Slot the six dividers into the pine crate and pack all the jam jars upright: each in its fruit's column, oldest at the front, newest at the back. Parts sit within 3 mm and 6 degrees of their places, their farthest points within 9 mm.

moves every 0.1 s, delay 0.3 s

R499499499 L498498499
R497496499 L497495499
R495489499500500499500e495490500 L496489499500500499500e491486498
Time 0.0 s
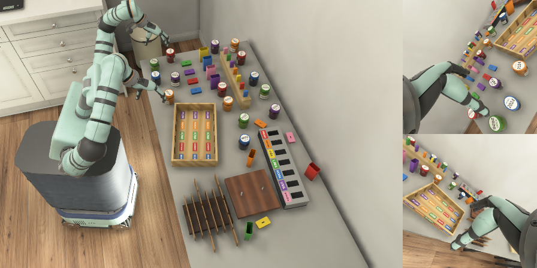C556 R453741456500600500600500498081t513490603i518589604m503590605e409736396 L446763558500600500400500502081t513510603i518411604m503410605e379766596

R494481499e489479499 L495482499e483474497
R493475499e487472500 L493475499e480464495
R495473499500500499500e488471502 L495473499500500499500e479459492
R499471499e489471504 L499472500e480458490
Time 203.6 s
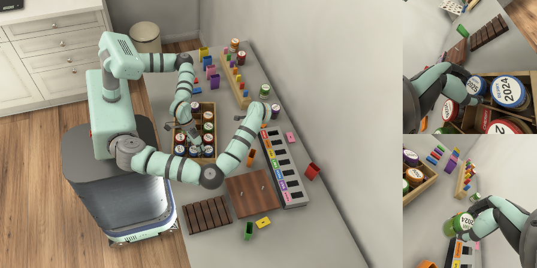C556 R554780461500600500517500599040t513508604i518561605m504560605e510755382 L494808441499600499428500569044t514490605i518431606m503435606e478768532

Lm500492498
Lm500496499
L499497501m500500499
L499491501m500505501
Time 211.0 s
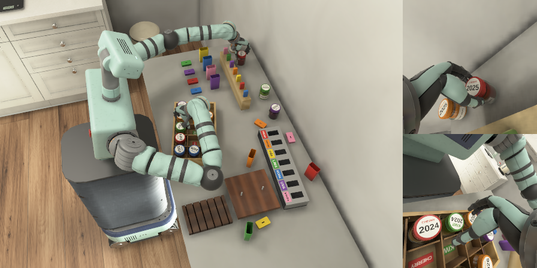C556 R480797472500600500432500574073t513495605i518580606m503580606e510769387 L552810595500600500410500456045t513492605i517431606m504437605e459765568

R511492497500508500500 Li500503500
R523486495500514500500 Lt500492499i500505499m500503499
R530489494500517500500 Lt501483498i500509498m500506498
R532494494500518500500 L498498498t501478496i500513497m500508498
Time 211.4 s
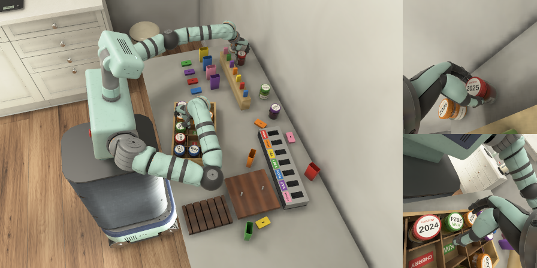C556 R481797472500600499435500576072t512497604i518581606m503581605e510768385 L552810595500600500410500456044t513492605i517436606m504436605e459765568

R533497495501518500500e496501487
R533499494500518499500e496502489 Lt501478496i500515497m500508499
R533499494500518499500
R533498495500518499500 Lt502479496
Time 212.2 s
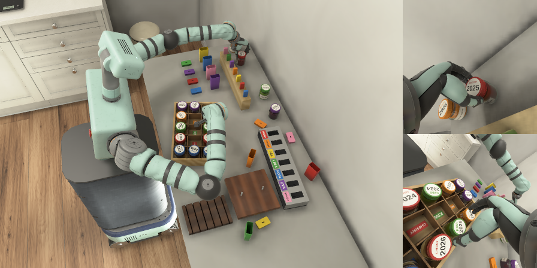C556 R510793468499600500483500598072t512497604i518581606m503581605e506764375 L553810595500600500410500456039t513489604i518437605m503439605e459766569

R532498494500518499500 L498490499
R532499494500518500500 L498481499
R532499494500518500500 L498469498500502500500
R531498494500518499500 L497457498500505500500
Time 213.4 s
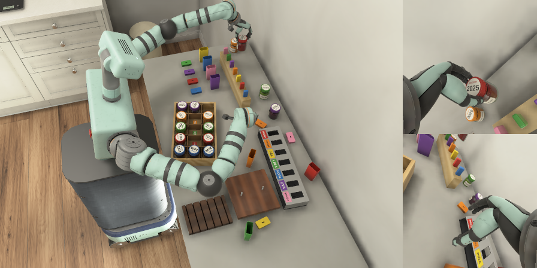C556 R555794462499600500561500579072t512497604i518581606m503581605e508760379 L549776587500600501403500474039t513490604i518437605m503439605e453751574

R530498495500516499500 L476499449499510501500
R525499496500514499500 L476499449499510501500t503478496m501507497
R513498498500509499500 L475499449499510501500
L475499449499510501500
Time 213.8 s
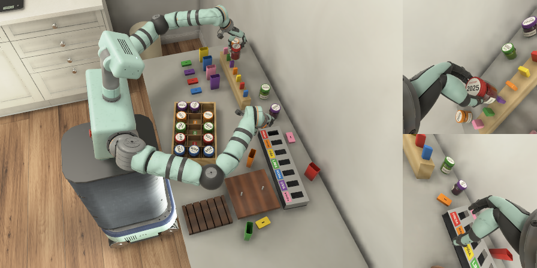C556 R570794461499600500580501560072t512497604i518581606m503581605e510759386 L539775565501600501401501489039t513490604i518437605m503439606e446752580

R498499499 L475499448499510500500
L476499448499510500500
L476499449499510501500
L476499449499510501500
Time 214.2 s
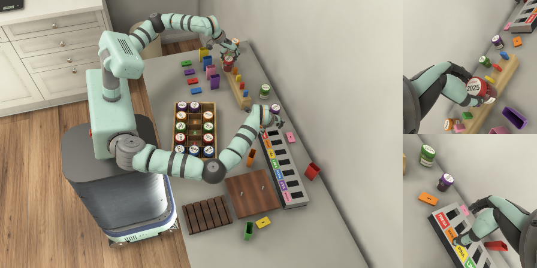C556 R575793460500600500586500551072t512497604i518581606m503581605e511758388 L529776543501600501400501504039t514490605i519437605m504439605e444751581

L476499449499510501500
L476499449499510501500
L476499450499510501500
R499498500 L476499450499510500500
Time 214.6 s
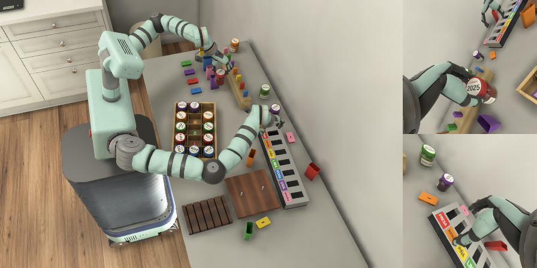C556 R575794460500600500586500551072t512497604i518581606m503581605e511758388 L520776521501600501402500519039t514490605i519437605m504439605e448749578

L476499450500510500500
L476498450500510500500
L476497450499510500500
L476498451499510501500
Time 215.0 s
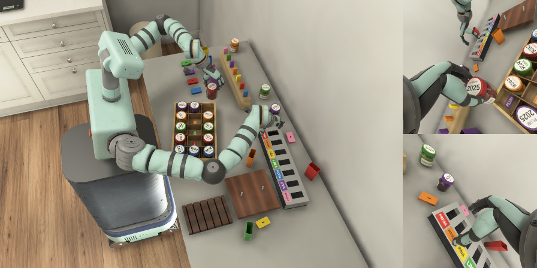C556 R575794460500600500586500551072t512497604i518581606m503581605e511758388 L510776499500600500406500534039t514490605i519437605m504439605e457747570

L476498451499510501500
L476498451500510500500
L476498451500510500500e520499463
L476498451499510500500
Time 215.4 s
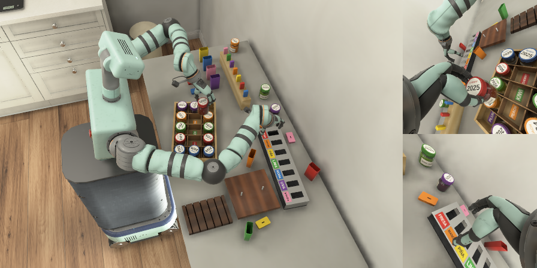C556 R575794460500600500586500551072t512497604i518581606m503581605e511758388 L501776476500600500412500547039t514490605i519437605m504439605e466743558

L476498452499510500500
L477500454499510500500
L482506464499508500500
L488510477499506500500
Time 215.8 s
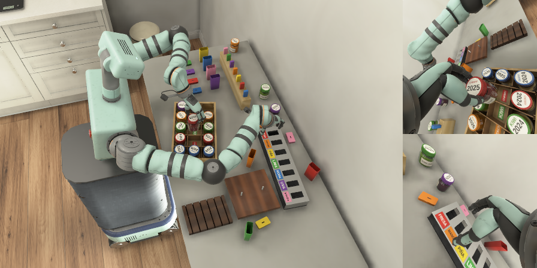C556 R575794460500600500586500551072t512497604i518581606m503581605e511759388 L491776454500600501420500560039t514490605i519437605m504439605e475741540

L493507490
hold
L499498501
hold
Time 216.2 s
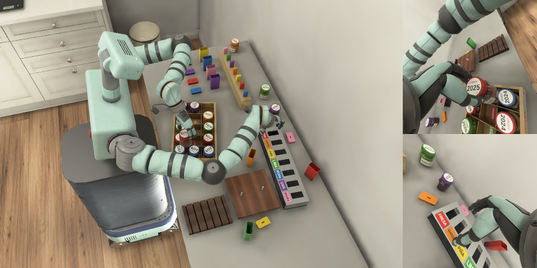C556 R575794459500600500586500551072t512497604i518581606m503581605e511759388 L485780440500600501427499569039t514490605i519437605m504439605e477742529

hold
hold
R498498501 L498498502
L498498503
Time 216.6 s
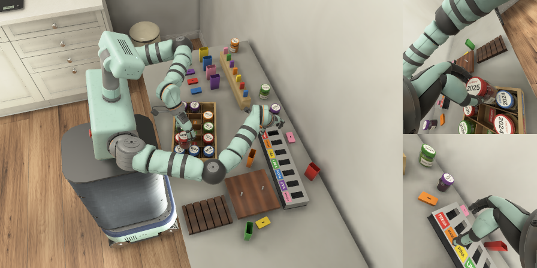C556 R575794460500600500586500551072t512497604i518581606m503581605e511759388 L485780440500600500427500569039t514490605i519437605m504439605e477743529

R498497502 L499498503
hold
hold
hold
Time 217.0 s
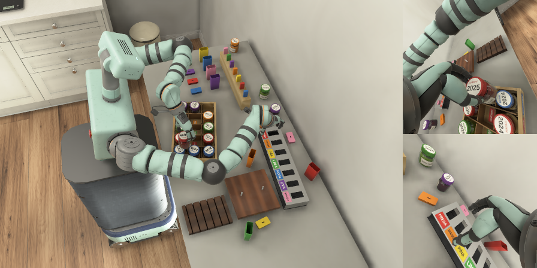C556 R575794460500600500586500551072t512497604i518581606m503581605e511758388 L485780440500600500427500569039t514490605i519437605m504439605e477743530

B505505500
B515515500
R500500504 B525525501
Lt500478496i498515496m500507498 B528529501
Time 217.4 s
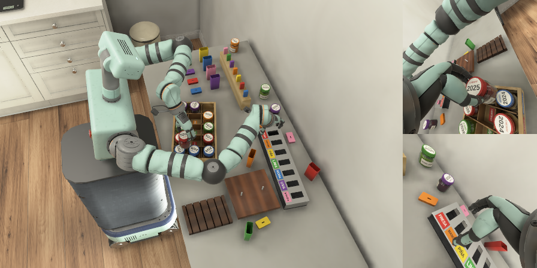C556 R575793460500600500586500551072t512497604i518581606m503581605e512758390 L485780440500600500427500569039t514490605i519437605m504439605e478743531

B525525501
B515515501
R494494491 L493497491501501499500
hold
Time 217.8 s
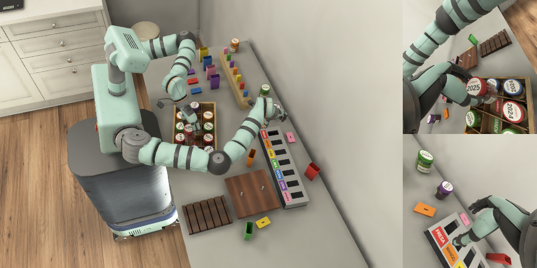C556 R583794475499600499586501551072t512497604i518581606m503581605e519759404 L493780455499600499427500568039t514490605i518437605m504439605e485743546

hold
hold
hold
hold
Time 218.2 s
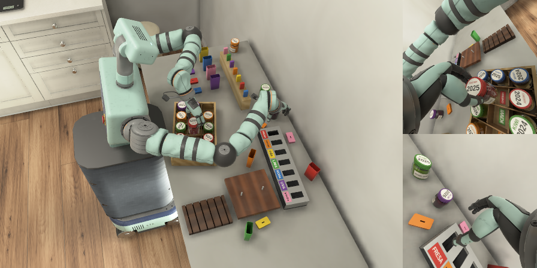C556 R583793475500600500586500551072t512497604i518581606m503581605e520758404 L492780456500600500428500569039t513490605i517437605m504439605e486743546

hold
hold
hold
hold
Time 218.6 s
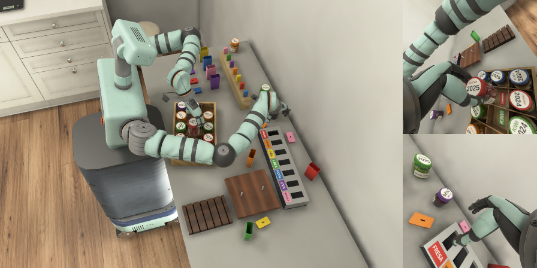C556 R584794477500600500586501551072t512497604i518581606m503581605e520758405 L494780458500600500427500569039t513490605i517437605m504439605e486743547

L501510501
L502524500499500501500
L501535498
L499542499
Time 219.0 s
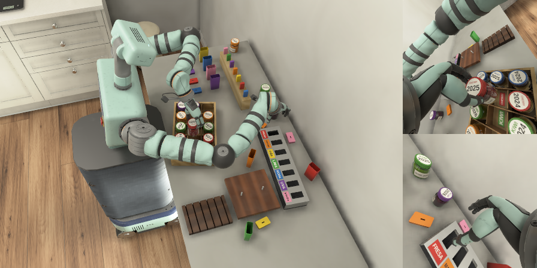C556 R583793476500600500586500551072t512497604i518581606m503581605e520758405 L493781456500600500428500569039t513490605i517437605m504439605e486745547

L498540500499501500500
L498533500e499533502
L498523501500500500500e498524501
L498514501
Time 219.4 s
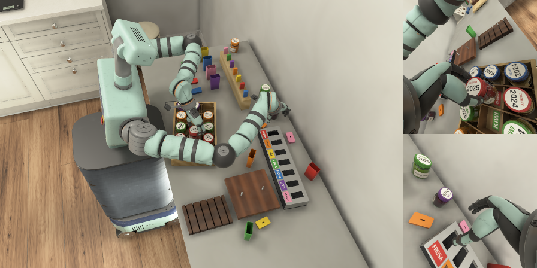C556 R584794476500600500586500551072t512497604i518581606m503581605e520758405 L494798456499600499428500569039t513490605i517437605m504439605e487758547

L498505501
hold
L499498501
hold
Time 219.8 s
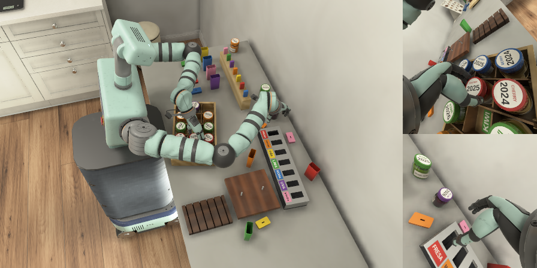C556 R584793477500600500586500551072t512497604i518581606m503581605e520758405 L494808456499600499428500569039t513490605i517437605m504439605e486765547

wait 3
L499499501
hold
hold
R498498499t500501501 Lt499483498i500510498m500505499
R498498498 Lt500494500i500504500m500502500
R499498498t500501500 Lt500501500i500499500m500499500
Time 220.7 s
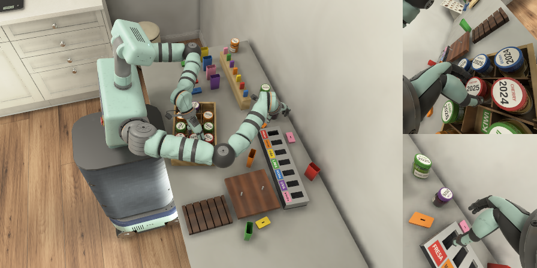C556 R584793476500600500586500551072t512497604i518581606m503581605e520758405 L494808456499600499428500569039t513490605i517437605m504439605e486765547

L499498501t500501500m500499500
L499492501t500501500i500498500m500498500
L499484501t500502500i500498500m500497500
L501472503500498500500t500505500i500493500m500493500
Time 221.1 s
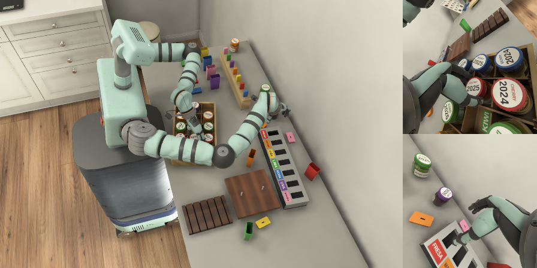C556 R584793476500600500586500551071t512498605i518581606m503581605e520758404 L494808456499600499428500569042t513492605i517436605m504438605e486765547

L506464507500496500500t500509500i500488500m500487500
L517466516500494499500t500511500i500486500m500484500
R498499501 L527472525500493500500t500507500
L533483531500492500500t500502500
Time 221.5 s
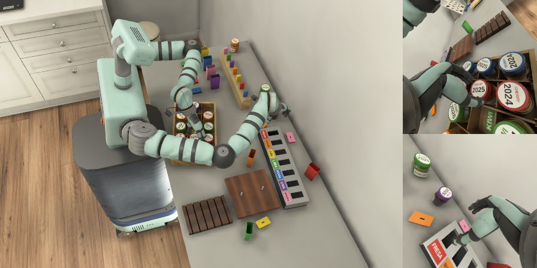C556 R584793476500600500586500551071t512498604i518581606m503581605e520758404 L495799457499600499427500568050t513495605i517431605m504433605e487756548

L537493534500492500500
L538498535501492500500e493510523
L537499534501491499500
L537499534500491499500
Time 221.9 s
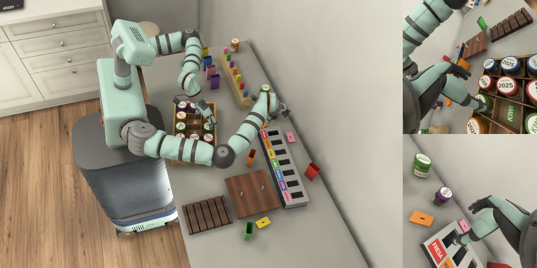C556 R583794476500600500586500551071t512498604i518581606m503581605e520758404 L508790468499600498419500559071t513503605i517419605m503419605e484752559

L538498534500492499500
L538498534501492499500
L538499535501491499500
L537499534500491499500
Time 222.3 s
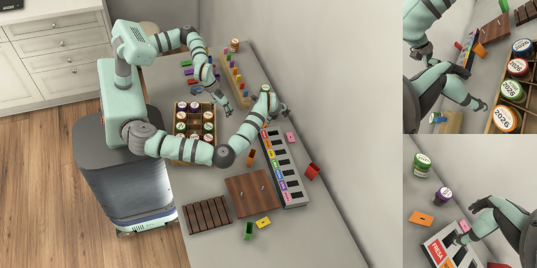C556 R584794476500600500586500551071t512498604i518581606m503581605e520758404 L525790484499600499413500549071t513502605i517419605m503419605e480755566

L537498534500492499500
L537498534501492499500
L538499534501491499500
L538499534500491499500
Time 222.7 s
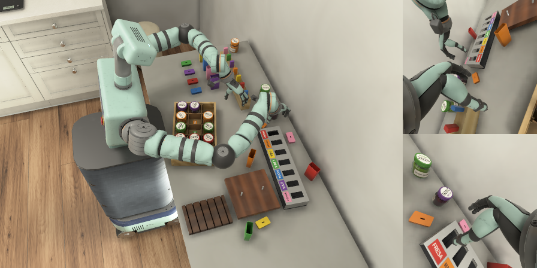C556 R584794476500600500586500551071t512498604i518581606m503581605e520758404 L542790499499600499407500537071t513502605i517419605m503419605e479757570

L537498533500492499500
L537498533501492499500
L537499533501492499500
L536504531500492499500
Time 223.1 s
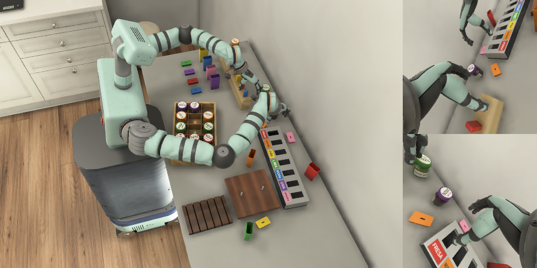C556 R583794476500600500586500551071t512498604i518581606m503581605e520758404 L559790515499600499403500525071t513502605i517419605m503419605e480757567

L533510528500492499500
L521518519501493499500
L509522509501494499500
L502513503
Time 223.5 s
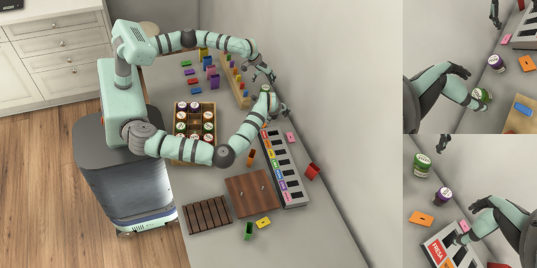C556 R583794476500600500586500551071t512498604i518581606m503581605e520758404 L576791530499600499401499513071t513502605i517419605m503419605e484757557

hold
L497499499
hold
hold
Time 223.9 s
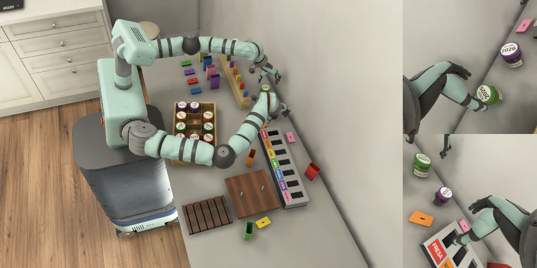C556 R584794476500600500586500551071t512498604i518581606m503581605e520758404 L580799534499600500400499506071t513502605i517419605m503419605e485760554

hold
hold
L496497499
hold
hold
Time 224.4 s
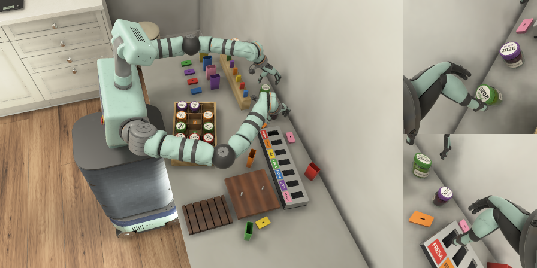C556 R584794476500600500586500551071t512498604i518581606m503581605e520758404 L580799534500600500400500506071t513502605i517419605m503419605e485760554

hold
Rt500503500i500496500m500497500 L497505502t500496500i500504500m500505500
Rt500507501i499498500m500498500 L496511503
Rt500503500i499500500 L496515503500500499500i500504500m500505500
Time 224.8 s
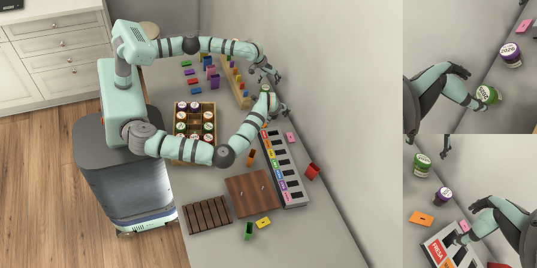C556 R583794476500600500586500551071t512498604i518581606m503581605e520758404 L580799534500600500400500506071t513502605i517419605m503419605e485760554

Rt500503500i499500500m500499500 L496518503t499497500i500504500m500505500
Rt500510500i500494500m500496500 L497517502t499497500i500504500m500505500
Rt500499500i501500500m501500500 L498513500t500497500i500504500m500505500
Ri501500500m500499500 L498506500t500497500i500504500m500505500
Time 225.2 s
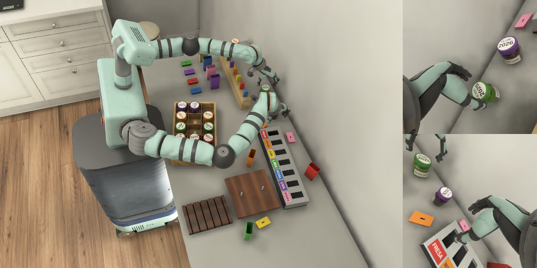C556 R584794476500600500586500551065t513502605i517580606m503579605e520758404 L579806535500600500400500506061t513498605i517424605m504425605e484764556

Lt500497500i500504500m500505500
Lt500497500i500504500m500505500
Lt500497500i500505500m500505500
Lt500497500i500505500m500505500
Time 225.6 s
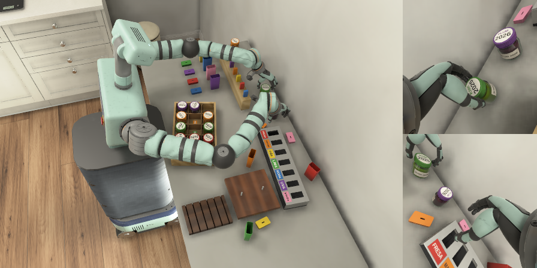C556 R584794476500600500586500551063t512502605i518578606m503578605e520758404 L580810535500600500400500506052t513495605i517429605m504431605e484766556

Lt500497500i501505500m500505500
Lt500497500i501505500m500505500
Lt500497500i500505500m500499500
Li500502500m500501500
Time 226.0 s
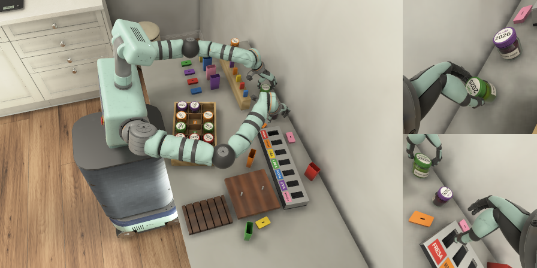C556 R584794476500600500586500551064t512502605i518578606m503577605e520758404 L580810535500600500400500506044t513492605i517434605m504437605e484766556

Lt501488499i499506499m500503499
Lt501480497i499511497m500507498
Lt501479496i499513497
Lt501484498i500511498m500506499
Lt501485498
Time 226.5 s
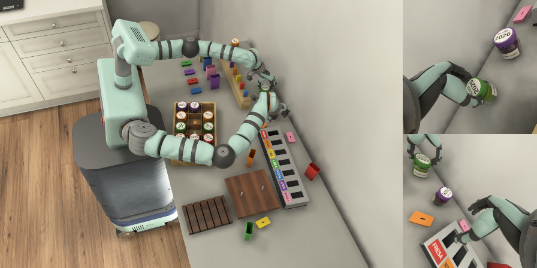C556 R583794476500600500586500551064t512502605i518578606m503577605e520758404 L579810535500600500400500506040t513490605i517437605m504438605e484766556

hold
L497497500
L497491500
L498482500
L498468500500502500500
L497456500500504500500t501484498m500506498
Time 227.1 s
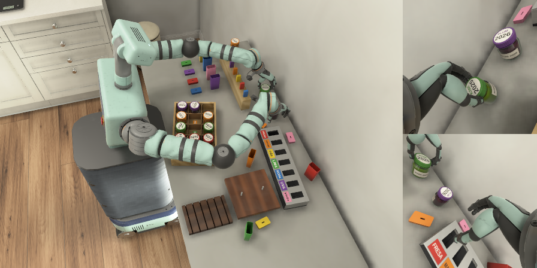C556 R584794476500600500586500551064t512502605i518578606m503577605e520758404 L579809535500600500400500506039t513490605i518437605m503439605e484766556

L496448500500506500500t501481497i499513497m500507498
L494447498500507500500t501479496i499514497
L484453490500508500500t501478496i499515497m501508498e498478505
L471462482500509500500e493485520
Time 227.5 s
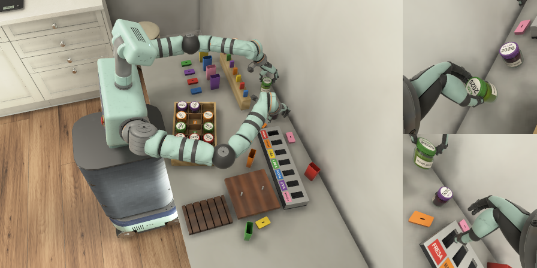C556 R584794476500600500586500551064t512502605i518578606m503577605e520758404 L579792535500600500401500512039t513490605i518437605m503439605e485757556

L461477475500508500500
L455491471500508500500
L453498470500508501500
L453499469499508501500
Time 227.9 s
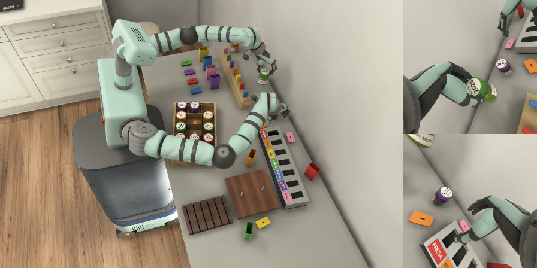C556 R584794476500600500586500551064t512502605i518578606m503577605e520758404 L569776527501600500403501524039t513490605i517437605m504439605e481751564

L453499468499509501500
R499498502 L453499468500509501500
R501498512500497500500 L453499468500508501500
R503498524500495500500 L453499468499508501500
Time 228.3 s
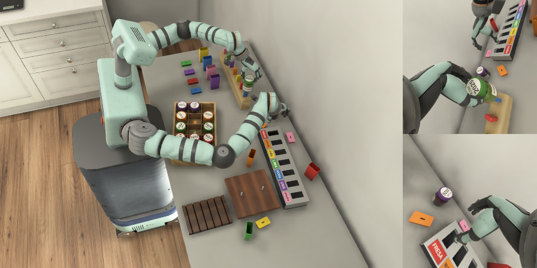C556 R584794476500600500586500551064t512502605i518578606m503577605e520758404 L550776513501600500407501536039t513490605i517437605m504439605e477752572

R506498536500493499500 L454499469499509501500
R507498543500492499500 L454499469499509501500
R506498539500492500500 L453499469500508501500
R504498530500494499500 L453499468500508501500
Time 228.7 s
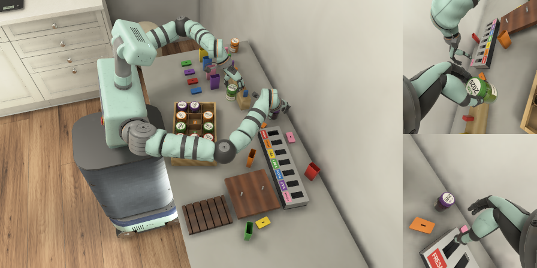C556 R585793485500600500582500557064t512502605i518578606m503577605e521759414 L530776499501600500412501548039t513490605i517437605m504439605e476749574

R501498516 L453499467500509501500
R499498504501499499500 L453500467499509501500
L454503468499508501500
R498498499500500500500 L458508470500508501500
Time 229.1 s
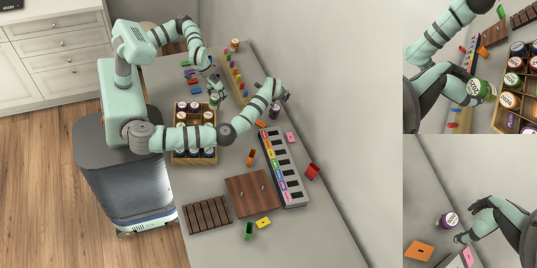C556 R588794499500600499577501564064t512502605i518578606m503577605e521759429 L511776485501600501419501558039t513490605i517437605m504439605e477745570

L471517480500507501500e509513485
L484522490500505501500
R499499501 L493514497499503501500
L497504500
